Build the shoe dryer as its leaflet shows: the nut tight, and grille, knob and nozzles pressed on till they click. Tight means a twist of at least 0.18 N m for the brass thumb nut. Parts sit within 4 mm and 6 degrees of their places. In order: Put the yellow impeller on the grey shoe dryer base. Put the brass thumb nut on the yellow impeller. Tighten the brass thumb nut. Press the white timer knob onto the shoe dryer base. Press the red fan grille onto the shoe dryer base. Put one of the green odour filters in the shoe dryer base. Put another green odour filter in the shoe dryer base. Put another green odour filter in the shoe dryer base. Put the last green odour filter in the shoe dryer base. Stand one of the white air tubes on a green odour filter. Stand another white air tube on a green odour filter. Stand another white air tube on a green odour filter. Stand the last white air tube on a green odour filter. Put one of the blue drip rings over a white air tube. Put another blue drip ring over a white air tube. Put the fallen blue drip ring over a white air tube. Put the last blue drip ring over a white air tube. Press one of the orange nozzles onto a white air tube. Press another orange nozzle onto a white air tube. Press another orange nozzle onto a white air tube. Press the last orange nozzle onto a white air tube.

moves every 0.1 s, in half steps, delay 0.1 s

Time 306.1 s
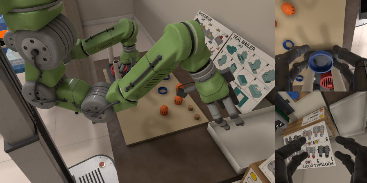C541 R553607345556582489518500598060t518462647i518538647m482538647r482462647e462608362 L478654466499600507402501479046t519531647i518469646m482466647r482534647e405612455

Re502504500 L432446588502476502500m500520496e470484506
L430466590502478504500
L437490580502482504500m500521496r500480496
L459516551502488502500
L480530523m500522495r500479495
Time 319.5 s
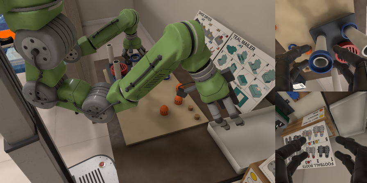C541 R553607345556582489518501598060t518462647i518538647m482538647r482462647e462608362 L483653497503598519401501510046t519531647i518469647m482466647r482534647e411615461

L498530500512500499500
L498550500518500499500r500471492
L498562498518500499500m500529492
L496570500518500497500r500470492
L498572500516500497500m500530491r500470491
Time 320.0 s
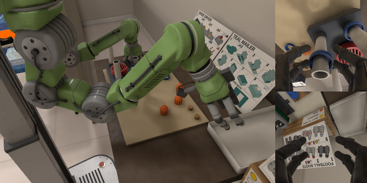C541 R553607345556582489518501598060t518462647i518538647m482538647r482462647e462608362 L483663497503595530400500510046t519531647i518469647m482466647r482534647e409621459

L498570500512500497500
L498562502r500469491
L498550502m500531491
L498536500
L498520500m500532490r500468490
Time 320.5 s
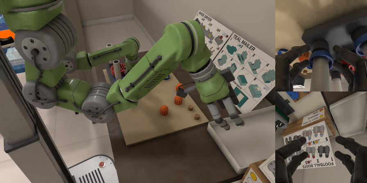C541 R553607345556582489518501598060t518462647i518538647m482538647r482462647e462608362 L483681497504592538400500510046t519531647i518469647m482466647r482533647e405627457

hold
Lm500533490r500467490
hold
Lm500533489
Lm500534489r500466489
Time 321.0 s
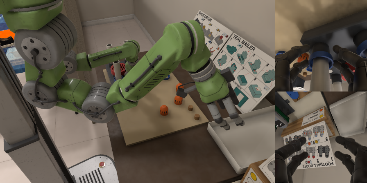C541 R553607345556582489518501598060t518462647i518538647m482538647r482462647e462608362 L483683497504592538400501510046t519531647i518469647m482466647r482533647e405628457

hold
L498502500m500535489
Lr500465489
Lm500535488
Lm500536488r500465488
Lr500464488
Lt500503500i500497500m500533489r500467489
Lt500509500i500491500m500528491r500473491
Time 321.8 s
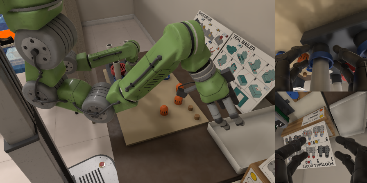C541 R553607345556582489518501598060t518462647i518538647m482538647r482462647e462608362 L483684497504592538400501510046t519531647i518469647m482467647r482533647e405628457

L500502500t500512500i500488500m500523493r500477493
Lm500521494r500479494
Lm500519494r500481495
Lm500518495r500482495
Lm500516496r500484496
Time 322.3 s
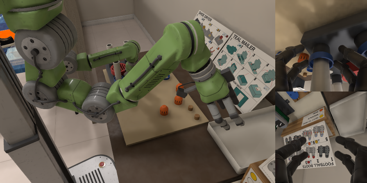C541 R553607345556582489518501598060t518462647i518538647m482538647r482462647e462608362 L483684497504592538400501510070t519544647i518457647m482466646r482534646e405628457

Lm500514497r500486497
L496496502m500512497r500487497
L496474502t500501500i500498500m500509498r500491498
L498446500m500507499r500493499e506496500
L500412500m500505499r500495499
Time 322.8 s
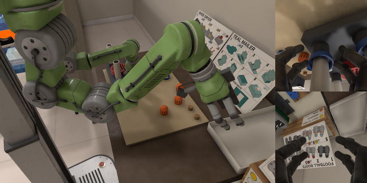C541 R553607345556582489518501598060t518462647i518538647m482538647r482462647e462608362 L483680497504592538400501510072t519544647i518456647m482466646r482534646e405627457

L498386500m500503500r500497500
L498370502m500501500r500498500
L500370506498500502500m500499500r500501500
L508384531494500504500m500498500r500502500
L518410559488500503500m500497500r500504500
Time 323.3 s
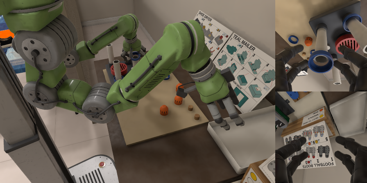C541 R553607345556582489518500598060t518462647i518538647m482538647r482462647e463608362 L484649498505593537401501511073t519544647i518455647m482464646r482536646e409619458

L528464588484498503500m500494501r500506501
L535520607484498503500m500493501r500507501
L537548611482500501500m500494500r500506500
L535554611482500501500m500496500
L535556611482500499500
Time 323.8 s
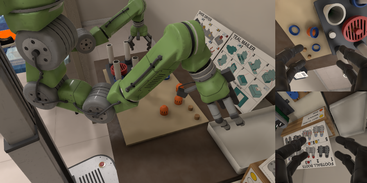C541 R553607345556582489518501598060t518462647i518538647m482538647r482462647e463608362 L493648524501598521400499509073t519544647i518455647m482456647r482544647e426610472

L533556606484500499500
L532560600486500499500
L528564588488500497500
L518556559494502496500
L506542528
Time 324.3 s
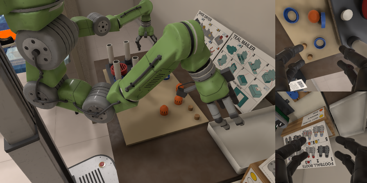C541 R553607346556582489518501598060t518462647i518538647m482538647r482462647e462608362 L501665550500600505400499509073t519545647i518455647m482455647r482545646e441601496

L499524508502500498500
L498508500
hold
hold
hold
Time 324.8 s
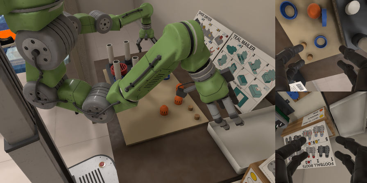C541 R553607345556582489518500598060t518462647i518538647m482538647r482462647e462608362 L502669552500600505400500509073t519545647i518455647m482455647r482545646e443599499

hold
L498500498
R496506500e498504502 L498506498e500514500
R496522498e498518502 L496520498e500528500
R498536498e502536500 L496536498e502538502
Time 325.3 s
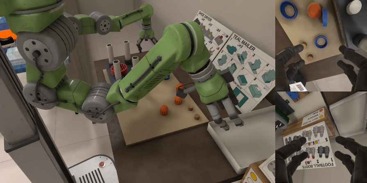C541 R553609346556582489518501598060t518462647i518538647m482538647r482462647e462609362 L502671552501600505400500510073t519545647i518455647m482455647r482545646e443601499

R498546500e502546500 L498546500e502542502
R498554500e500552502 L498554500e502544502
R498552500e500552500 L498552500e502544502
R498546500e502546500 L498546498e502544502
R498542498e502542500 L498540498e502542502
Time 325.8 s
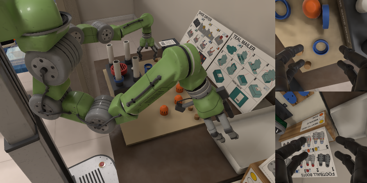C541 R553622346556582489518501598060t518462647i518538647m482538647r482462647e461621362 L502685552500600505400500509073t519545647i518455647m482455647r482545646e443613499

R498540498e502542500 L498538498e502542502
R498538500e504540500 L498536500e502542502
R498530500e506536500 L498530500e500540500
R498514500e508522501 L498516498
Re504506500
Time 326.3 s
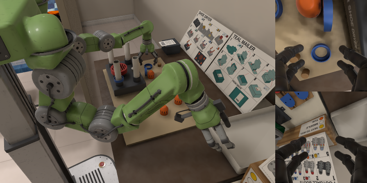C541 R553632346556582489518501598060t518462647i518538647m482538647r482462647e462632362 L502695552501600505400500509073t519545647i518455647m482455647r482545646e443625499

hold
R496500498 L496498500
hold
Lr500499500
L498514498t500494500i500506500m500506500r500494500
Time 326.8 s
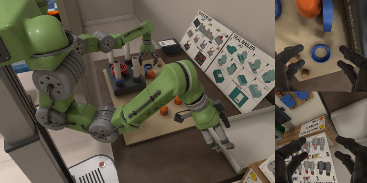C541 R553632345556582489518501598060t518462647i518538647m482538647r482462647e462633362 L502695552501600505400500510073t519545647i518455647m482455647r482545646e443626499

L498534498t500488500i500512500m500512500r500488500
L498544498t500488500i500512500m500512500r500488500
L498540500t500498500i500503500m500503500r500496500
L498526500t500494499i500510499m500510499r500490499
Lt500499500i500502500m500502500r500498500
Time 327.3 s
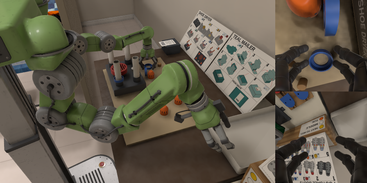C541 R553632346556582489518501598060t518462647i518538647m482538647r482462647e462633362 L502704552500600505400500510052t519534647i518466647m482465647r482535646e444626500

Lt500494499i500508499m500509499r500491499
Lt500493499i500509498m500513498r500487498
L498502498t500492498i500510497m500514497r500485497
Lt500503501i500495501m500504500r500496500
Lr500495500
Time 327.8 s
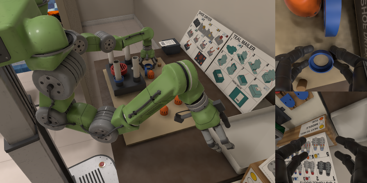C541 R553632345556582489518501598060t518462647i518538647m482538647r482462647e462633362 L502704552501600505400500509030t519524645i518478644m482466647r482535646e444626500

Li500492502m500504500
Lm500506499r500493500
L496486498r500492500
L496462498i500498500m500507499
L492424497i500499500r500491499
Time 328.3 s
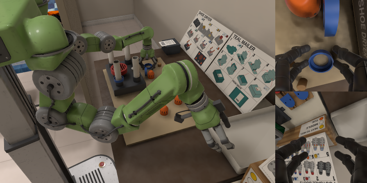C541 R553632346556582489518501598060t518462647i518538647m482538647r482462647e462633362 L502703552500600505400500509045t519531647i518470647m482466647r482535647e444627499

L486390497m500508499r500490499
L476374496m500509499
L468370496m500510499r500489498
L460374495
L452376495m500511498r500488498
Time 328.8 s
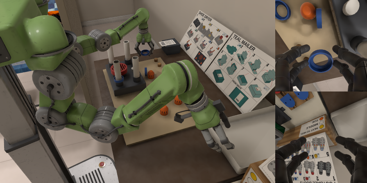C541 R553632345556582489518501598060t518462647i518538647m482538647r482462647e462633362 L497672551502600506400501510046t519531647i518469647m482465647r482534647e439623497

L442380494m500512498r500488498
L430384491m500513498r500488497
L415416488m500514498r500487497
L399460487m500514497
L414498490m500515497r500487497
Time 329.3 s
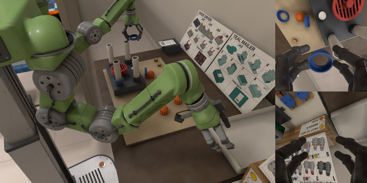C541 R553632345556582489518501598060t518462647i518538647m482538647r482462647e462633362 L478645549502600506400501510046t519531647i518469647m482465647r482533647e429610494

L450524495m500516497r500486497
L478528499
L494514500m500517497r500485497
Lm500517496r500484496
L498498498500502500500m500518496
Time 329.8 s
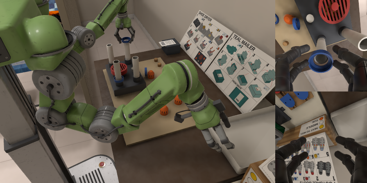C541 R553632346556582489518501598060t518462647i518538647m482538647r482462647e462633362 L469649548501600505400500509046t519531647i518469647m482466647r482534647e421614490

L496498498
Lm500519496r500483496
Lr500482496
Lm500520495
Lr500481496
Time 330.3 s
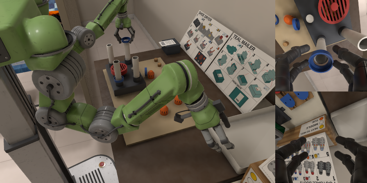C541 R553632345556582489518501598060t518462647i518538647m482538647r482462647e462633362 L468649548501600505401500510046t519531647i518469647m482466647r482534647e421614490

L496502496508500501500m500521495
L495504490522500499500m500521495
L495506488524500500500m500522495r500480495
L497508492514500499500r500479495
L498510500m500523494
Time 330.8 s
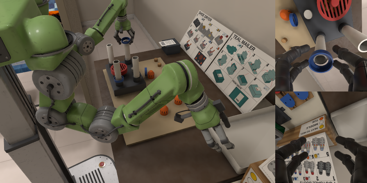C541 R553632345556582489518501598060t518462647i518538647m482538647r482462647e462633362 L468650547501598518401499510046t519531647i518469647m482466647r482534647e419620485

L500508504r500478495
L500506506
L498510502m500524494r500477495
L496510498r500477494
Lm500524494r500476494
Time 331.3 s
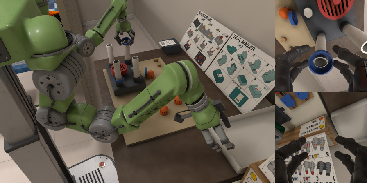C541 R553632345556582489518501598060t518462647i518538647m482538647r482462647e462633362 L468652547502598519401500510046t519531647i518469647m482467646r482534647e419623484

Lm500525494r500475494
hold
Lr500474493
L498504500502500500500m500526494
L498522500508500499500r500473493
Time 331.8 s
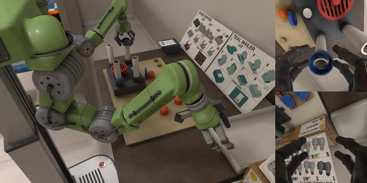C541 R553632345556582489518501598060t518462647i518538647m482538647r482462647e462633362 L468653547501598520401499510046t519531647i518469647m482467646r482534647e419623484

L498542498514500497500
L498562496516500499500m500527493r500473493
L498574498518500499500r500473493
L498574500516500497500m500507498r500495499
L496578502514500497500m500502500r500500501
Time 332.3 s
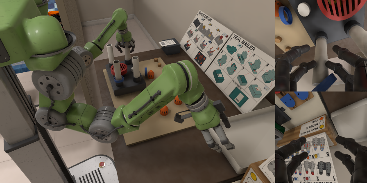C541 R553632345556582489518500598060t518462647i518538647m482538647r482462647e462633362 L468666547503594533401500510046t519531647i518469647m482483643r482517643e416636478

L498576506508500499500m500500501r500502501
L497564508m500498501r500503501
L498548506m500496501r500504501
L498534504m500496501r500503501
L498516500m500496501r500503501
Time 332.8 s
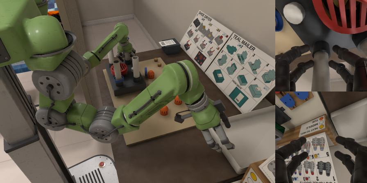C541 R553632346556582489518501598060t518462647i518538647m482538647r482462647e462633362 L468682547504592538401500510046t519531647i518469647m482477645r482525645e412645473

Lm500496501r500503501
Lm500495501r500504501
Lm500495501r500504501
Lr500503500
hold
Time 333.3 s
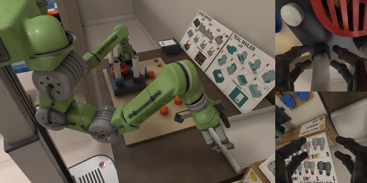C541 R553632345556582489518501598060t518462647i518538647m482538647r482462647e462633362 L468683547504592538401500510046t519531647i518469647m482470647r482530647e411645473

L498500500t500505500i500496500m500494500r500505500
Lt500511500i500490500m500489500r500511500
L498500500t500512500i500488500m500488500r500512500
L498500500
hold
hold
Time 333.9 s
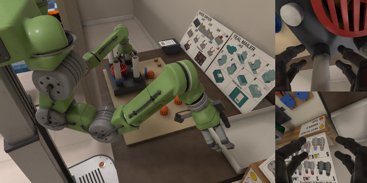C541 R553632345556582489518501598060t518462647i518538647m482538647r482462647e462633362 L468683547504592538401500510069t519543647i518458647m482458647r482542647e411646473

hold
L497492490t500505500i500495500m500495500r500505500
L495486480
L495476478
L497464480
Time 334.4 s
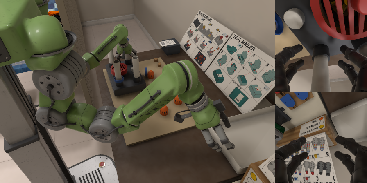C541 R553632346556582489518501598060t518462647i518538647m482538647r482462647e462633362 L468682545504592538401500510079t519548647i518453647m482453647r482547647e410645472

L497450480
L497436482
L497424488
L497416492
L498412496
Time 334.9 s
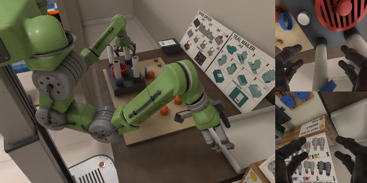C541 R553632345556582489518501598060t518462647i518538647m482538647r482462647e462633362 L467665540504592538401500510080t519548647i518452647m482452647r482548647e411640471

L498410500
L496418504500508500500
L492428505500518500500
L483444511500536500500
L477458519500556500500
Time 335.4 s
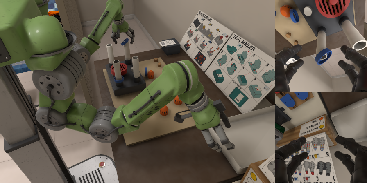C541 R553632345556582489518501598060t518462647i518538647m482538647r482462647e462633362 L467643541508592538402500520080t519548647i518452647m482452647r482548647e414629474

L476476527498572500500
L480488531500582500500
L486494531500580500500e492500538
L492496528500572500500e497496542
L497498520500556500500
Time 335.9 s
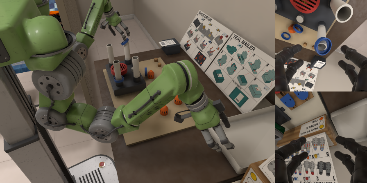C541 R552632345556582489518500598060t518462647i518538647m482538647r482462647e462633362 L462639548530592523438500579080t519548647i518452647m482452647r482548647e410628482

L497498510500538500500
L498498504502518500500
hold
hold
hold
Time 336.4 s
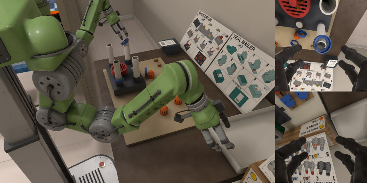C541 R553632346556582489518501598060t518462647i518538647m482538647r482462647e462633362 L463638550535592516459500591080t519548647i518452647m482452647r482548647e410626487

L494512504497514488500t500499500i500501500m500501500r500499500
L487526509494532476500e469518508
L479540515488550463500
L473550520485560455500
L477546521488546463500
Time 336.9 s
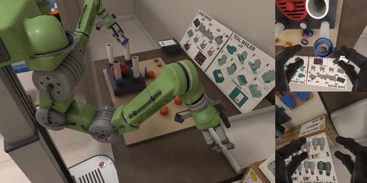C541 R553632345556582489518500598060t518462647i518538647m482538647r482462647e462633362 L460645552555584497488512599079t519547647i518453647m482453647r482547647e404629489

L483534515493524480500
L492518505497508492500
hold
hold
hold
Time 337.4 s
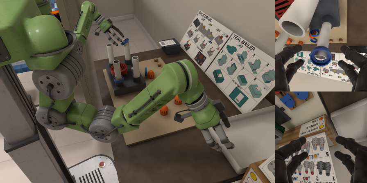C541 R553632346556582489518501598060t518462647i518538647m482538647r482462647e462633362 L458651554564574483507517598079t519547647i518453647m482453647r482547647e400632495

hold
hold
L506512496t500495500i500506500m500505500r500494500
L514522493498502500500t500490500i500511500m500511500r500489500
L516522493t500489500i500512500m500512500r500488500
